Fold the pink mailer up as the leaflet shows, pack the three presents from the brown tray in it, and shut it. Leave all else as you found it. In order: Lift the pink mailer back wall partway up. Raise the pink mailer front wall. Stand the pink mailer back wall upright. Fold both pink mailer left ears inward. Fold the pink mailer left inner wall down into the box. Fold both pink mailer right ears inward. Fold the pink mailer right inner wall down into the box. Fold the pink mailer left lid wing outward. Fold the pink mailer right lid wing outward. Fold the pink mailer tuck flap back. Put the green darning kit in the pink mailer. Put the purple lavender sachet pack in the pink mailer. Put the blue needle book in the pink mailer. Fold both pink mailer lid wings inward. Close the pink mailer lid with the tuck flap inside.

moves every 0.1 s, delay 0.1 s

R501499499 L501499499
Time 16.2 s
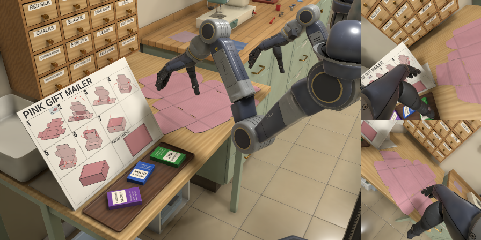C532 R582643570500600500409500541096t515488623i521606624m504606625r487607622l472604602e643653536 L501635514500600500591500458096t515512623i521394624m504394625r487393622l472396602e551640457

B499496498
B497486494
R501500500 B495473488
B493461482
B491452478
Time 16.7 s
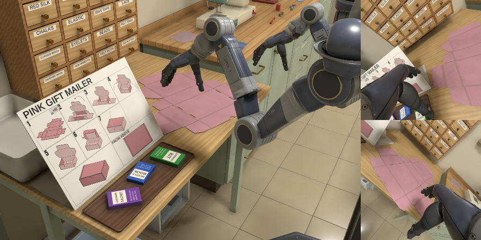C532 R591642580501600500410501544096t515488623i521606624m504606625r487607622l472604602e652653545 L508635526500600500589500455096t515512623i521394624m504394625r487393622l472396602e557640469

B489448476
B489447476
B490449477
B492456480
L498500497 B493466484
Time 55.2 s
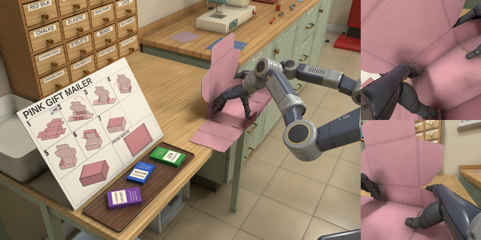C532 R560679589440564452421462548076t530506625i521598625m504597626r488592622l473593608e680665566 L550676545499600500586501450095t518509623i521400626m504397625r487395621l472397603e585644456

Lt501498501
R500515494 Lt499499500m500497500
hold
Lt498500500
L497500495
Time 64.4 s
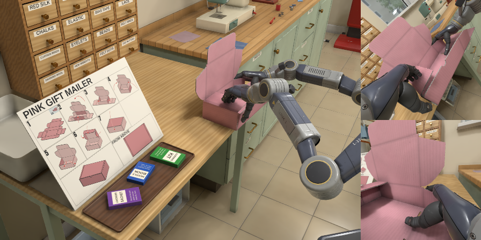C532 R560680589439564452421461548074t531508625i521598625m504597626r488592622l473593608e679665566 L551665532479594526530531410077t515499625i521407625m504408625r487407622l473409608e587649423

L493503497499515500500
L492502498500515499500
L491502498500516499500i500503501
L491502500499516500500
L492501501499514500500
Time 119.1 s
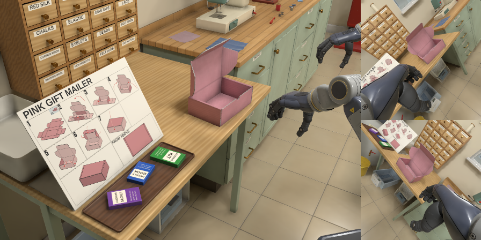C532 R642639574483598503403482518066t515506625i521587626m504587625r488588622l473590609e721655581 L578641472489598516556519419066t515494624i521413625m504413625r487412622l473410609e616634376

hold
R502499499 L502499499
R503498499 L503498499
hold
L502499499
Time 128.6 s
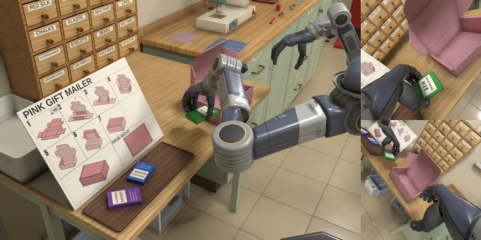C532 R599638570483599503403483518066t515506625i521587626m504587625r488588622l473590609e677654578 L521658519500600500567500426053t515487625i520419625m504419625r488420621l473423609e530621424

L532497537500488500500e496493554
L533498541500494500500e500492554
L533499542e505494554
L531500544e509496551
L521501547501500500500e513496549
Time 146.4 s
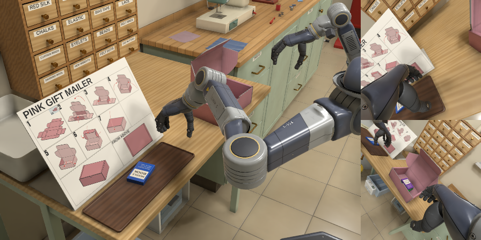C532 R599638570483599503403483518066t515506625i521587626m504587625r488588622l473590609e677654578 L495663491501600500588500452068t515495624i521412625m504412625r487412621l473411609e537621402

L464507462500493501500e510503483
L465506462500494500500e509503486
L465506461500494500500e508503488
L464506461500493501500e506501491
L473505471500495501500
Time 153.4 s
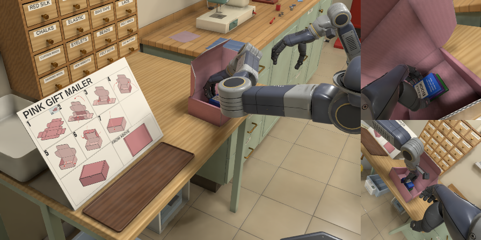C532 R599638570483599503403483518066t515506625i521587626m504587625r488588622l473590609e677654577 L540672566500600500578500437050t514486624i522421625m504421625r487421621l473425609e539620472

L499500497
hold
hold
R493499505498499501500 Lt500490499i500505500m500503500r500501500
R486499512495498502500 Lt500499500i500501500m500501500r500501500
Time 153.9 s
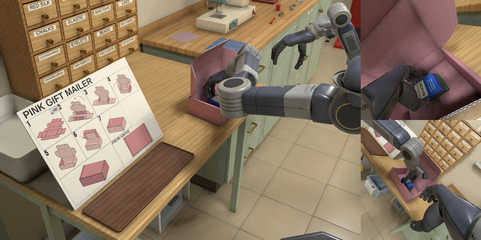C532 R599638570483599503403483518066t515506625i521587626m504587625r488588622l473590609e677654578 L539672566500600500578500437050t514486624i522421625m505421625r487421621l473425609e539620472

R483499515494498502500 Lt500501500i500499500m500499500r500499500l500498500
R484499515494498502500 Lt500503500i500497500m500497500r500497500l500497500
R484498514495498502500 Lt500503500i500496500m500496500r500496500l500495500
R484498514495498502500 L501496498t500507500i500493500m500493500r500493500l500490500
R484498514495498502500 L502478496t500505500r500494500
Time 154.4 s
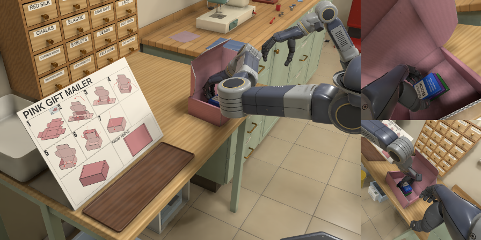C532 R590638578480598491403482516066t515506625i521587626m504587625r488588622l473590609e672654579 L539672565500600500578500437057t514490624i522417626m505417625r487418621l473421609e539620472

R484499514495498502500 L504461491501501500500i499496500
R485499514495498503500 L506462476503503500500l500498500e486486478
R485498514494498503500 L507473461505505500500e481492462
R483498513494498502500 L506483452506506500500l500498500
R483499514495499502500 L504488449506507499500
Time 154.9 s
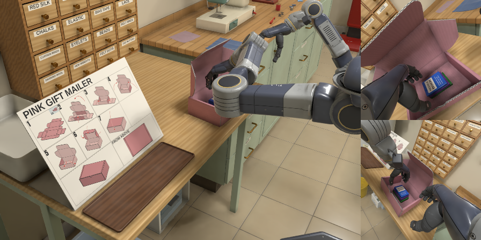C532 R580637587477595479403479514066t515506625i521587626m504587625r488588622l473590609e666652582 L542656553499600506574504433067t514494624i521412626m505413625r487413621l473412609e531615456

R484499514495499502500e491493506 L497490450507509498500t501499500e489510437
R485499514494498502500e491492507 L487489453508511498500e495510430
R484499515495498502500 L476488457508513497500e504512430
R484499515495498502500 L468488462508513496500e511514434
R484499514495498502500 L464487465508513495500
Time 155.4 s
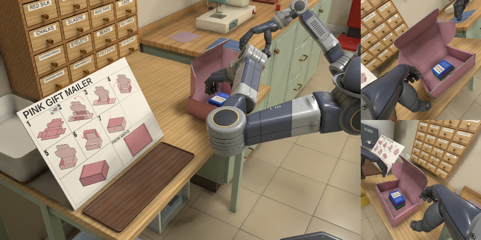C532 R571637595475591468403478513066t515506625i521587626m504587625r488588622l473590609e661647586 L535650529505598519560512421066t515494624i521412626m505413625r487413621l473411609e531622419

R484499514494498502500 L463487469508514495500
R484499515494498502500 L463487483509513494500
R484499515495499503500 L464487501509512493500
R484500515495499503500 L468488521509511492500
R484500515494498502500 L472489535508509491500e488501542
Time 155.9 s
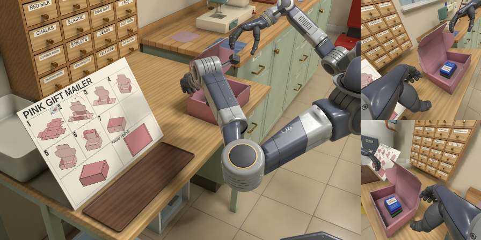C532 R561637603473586457404475512066t515506625i521587626m504587625r488588622l473590609e652643588 L515643521523592532542521412066t515494624i521412626m505413625r487413621l473411609e534628414

R484500514494498502500 L474490540507508491500e488496550
R484499510495498502500 L476490541507508491500e491493554
R485498501 L486492540506506492500
R488499493499500501500 L495494535505504495500
R494499493 L499496520503502498500
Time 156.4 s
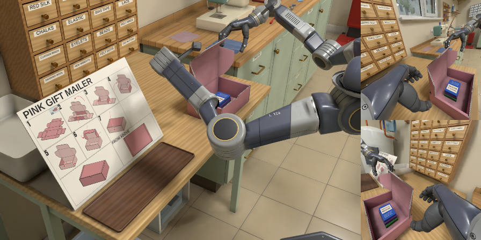C532 R552636607472581448404474510066t515506625i521587626m504587625r488588622l473590609e644638589 L504637544543582538532526409066t515494624i521412626m505413625r487413621l473411609e530625440

L500498506
L501499499
hold
hold
hold
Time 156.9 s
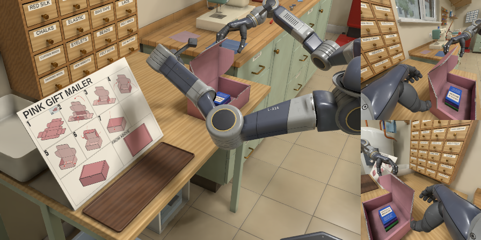C532 R551636606472581448404473511066t515506625i521587626m504587625r488588622l473590609e644639589 L504637548544581539532527409066t515494624i521412626m505413625r487413621l473411609e530625442

R500500499
L501499500
R500499499
R500499499
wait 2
R491499501500497500500t500503500m500499500r500497500l500497500 L507499506500498500500t500499500r500503500l500502500
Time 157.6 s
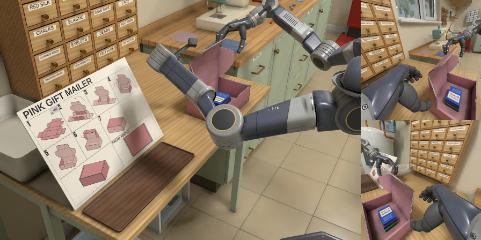C532 R551637606472581448404473511066t515506625i521587626m504587625r488588622l473590609e644638589 L504637548544581539532527409066t515494624i521412626m505413625r487413621l473411609e530625442

R482499501501495500500t500515500i500494500m500496500 L514499515500497500500t500490500i500504500m500503500
R483499492t500504500i500499500m500499500 L516500518500497501500t500497500i500502500
R488499482500499501500t500515499i500492500m500495500 L514500516500497501500t500491500i500504500e500497505
R490499479t500494500i500501500m500499500 L513499513t500503500i500501500
R491499480t500494500 L512499510501500501500
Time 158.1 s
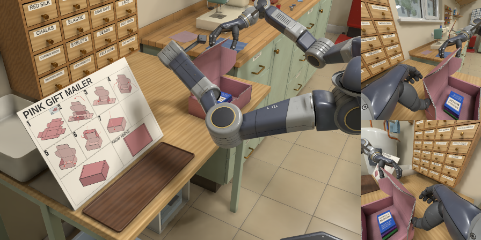C532 R542636601474581447404472506049t514518624i521581626m504583625r488585622l473587609e638637588 L511637557542581541536527411057t514487625i521416626m505415625r487415621l473413609e530624445

R491499482t501489500m500501500e497502498 L513502503504500505500t501505500
R492501484501500501500t502493500m500501500 L513505494508500510500
R501503486505500506500 L513506489509500512500t502501500
R510506486508500511500t503500500 L514506489509500512500t502500500
R515507488509500514500t503502500 L514506491510500512500t503499500
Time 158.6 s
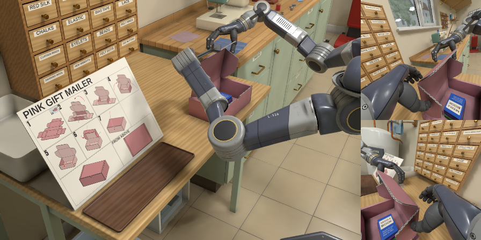C532 R541638594467582453407464503065t513505624i521585626m504584625r488585622l473587609e641643585 L517639555528581551529544415062t514493624i521416626m505415625r487415621l473413609e533633436

R515508489510500515500t503503500 L514508491510500512500t502498500
R514508489510500515500t504504500 L513509491509500512500t503498500e511522483
R514509488510500514500 L512509491509500512500e512521485
R514509489510500514500t504503500 L511509491509500513500t502498500
R513510490510500514500t503503500 L512509492509500512500
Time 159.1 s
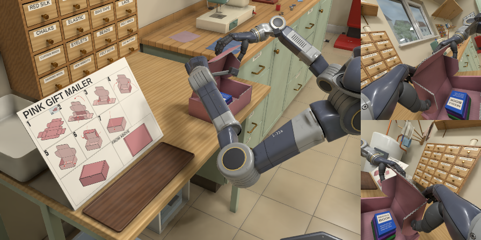C532 R548642589445577468420440494061t515509624i521585626m504584625r488585622l473587609e651661574 L523643551508575566516564425061t516491624i521415626m505415625r487415621l473413609e540646426

R512510490510500514500 L512510492509500512500
R512510490510500514500 L511510492509500512500
R512511491510500514500t501501501e512519471 L511511493509500512500
R511512491509500514500 L511511493509500512500i501502500
R511512491509500514500 L511511493509500513500
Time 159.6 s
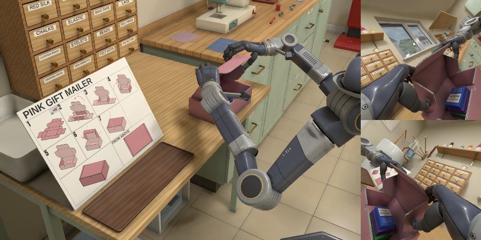C532 R554648584425564482439423481059t516510624i521585626m504584625r488585622l473587609e658672557 L528648547492562578500578437061t516491624i521415626m505415625r487415621l473413609e554662422

R511513491510500514500 L511512493509501513500t501499501
R511514492510500513500t501500500 L510512493509501512500i500502500
R510513492510500512500 L508510493507500510500
R506508495506500508500t501499500 L499501490501499501500t500499500i500503499e507503495
Ri500499500 L489491486495497491500i500501500r500502500l500503500e482488484
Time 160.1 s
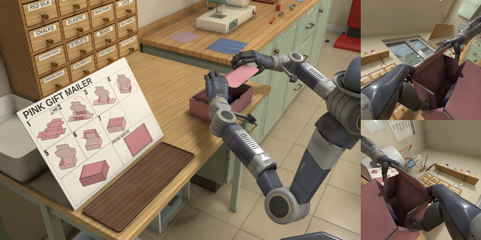C532 R559653581412547492457416467060t516510625i521586626m504584625r488585622l473587609e660678543 L531653544482550584487584447060t516491625i521416625m505415625r487415621l473413609e570672423

R500500499500499500500 L488487488493495485500t500494500i500502500m499502500r500505500l500506500e472481481
Rt500499500 L494487493493494483500t499500500i500498501m499500500r500499500l499500500
R501500500i500497499 L497488496493494484500i500499500r500498500l500497500
L498488496494494484500m500499500
L499488496494494483500l500499500
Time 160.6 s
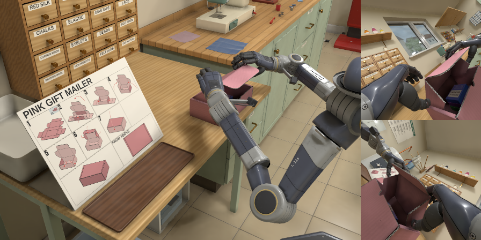C532 R559654581412548492457416467061t515509625i521585625m504584625r488585622l473587609e660678543 L528647539491565575517576437059t515490625i521416625m504416625r487416621l473413609e558663416

R501499500i501497500 L498488496494494483500
L497488496494494484500
Rt501501500 L497488496493493484500
R501500500i500496501 L499487497492493485500
L502486498490493487500
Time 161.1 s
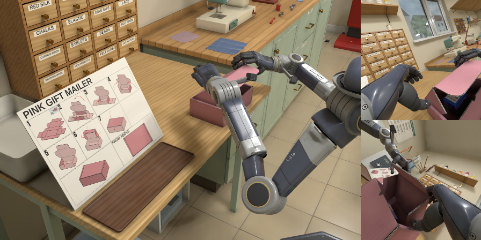C532 R559654582412548492457416467061t515509624i521585625m504584625r488585622l473587609e660678544 L526641537504575566546557432059t515490625i521416625m504416625r487415621l472413609e552660421

L507485501487492491500
R501499500 L510484504485492496500
L513484507484492500500
R502500500t501502500 L515484508484493503500
L518485511484493505500e477455536
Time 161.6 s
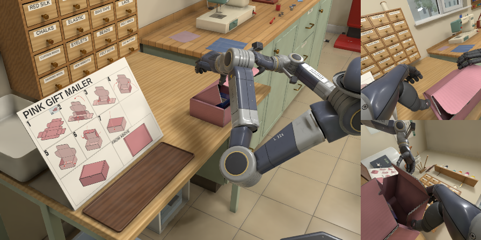C532 R559653582412548492457416467061t515509624i521585626m504584625r488585622l473587609e660678544 L532633539501590543559534427059t515490625i521416625m504416625r487415621l472413609e537643435

L520488517484492505500e483454545
R501499500i500496499 L526494528486492504500e493460555
L531499538488492504500e504466562
L533502542490492504500e515469565
Rt500502500 L531503540492493504500
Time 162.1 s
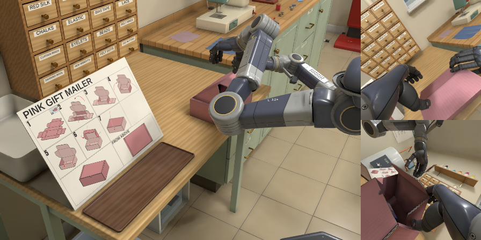C532 R559653582412548492457416467059t516509624i521583625m504584625r488585622l473587609e660678544 L545631555489598518569520430059t515490625i521416625m504416625r487415621l472413609e536621465

L520501524495496503500
R501499499i500498500 L507500507
Rt499500500
hold
Rt500499500
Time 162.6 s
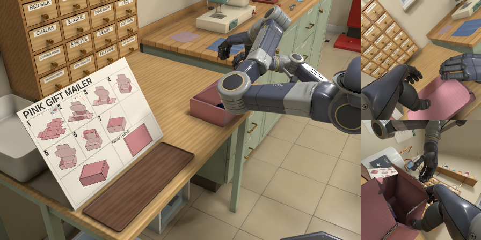C532 R559653582412547492458416467058t515510624i521583625m504584625r488585622l473587609e660678544 L550632561486598513571519432059t515490625i521416625m504416625r487415621l472413609e540618474

R501500499t500499500i500499501
Ri500500501 L502503497t500508500i500493500m500493500r500493500l500494499
L505511495
L507516493
L507518493
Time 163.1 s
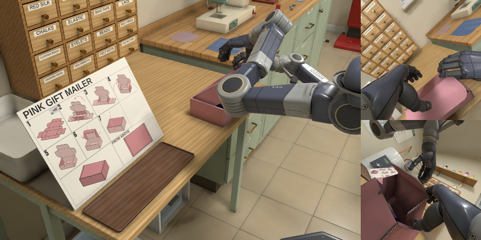C532 R559653582412547491458416467060t515509624i521584626m504584625r488585622l473587609e660678544 L552636560486598513571519432073t515497625i521409625m504409625r487409621l472407608e540621473

L505518495l500499500
L502520497
Ri500500499 L501516498e499507495
L501508499t500500499
hold
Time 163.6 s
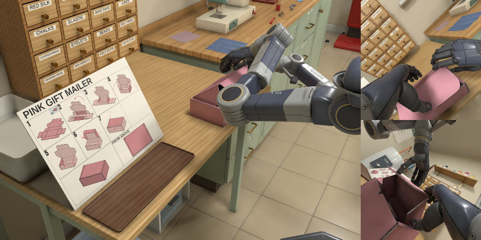C532 R559654582412547491458416467059t515509624i521583625m504584625r488585622l473587609e660678544 L553644559486598513571519432074t515498625i521409625m504409625r487409621l472408608e540626471

Ri500501500
hold
R503496502500500496500t500492500i500509500m500508500r500508500l500504499 Lt501500500
R507492506498499490500t500484500i500517500m500517500r500516500l500511497
R505491507498498485500t500480499i500520499m500521500r500520500l500515495
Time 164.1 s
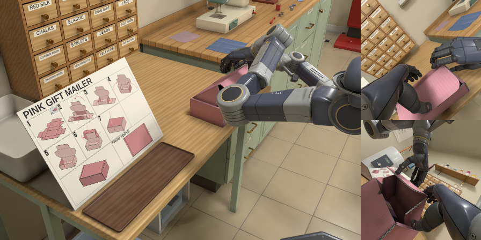C532 R561652584416553490452418468075t515502625i521592625m504591626r488593622l473591608e660677547 L553644559486598513571519432074t515498624i521409625m504409625r487409621l472408608e540626471

R496492505501497483500
R489493502503496483500l499507496
R487494501504496483500 Lt501501501
R488494502504497483500e492475539
R488493502504497483500l499504498 Lt501500501
